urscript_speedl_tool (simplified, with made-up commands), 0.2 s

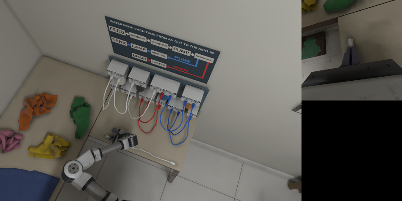R -261 1520 412, -64 72 27, 38 0 92, 4. Base. Camera 1535, -1 91 40, 100 1 0

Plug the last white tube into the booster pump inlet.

speedl(in_tool([0.028, 0.006, -0.025, -0.09, 0.00, 0.10]), a=5)
rq_move(255)
set_base([0.000, 0.000, 0.00])
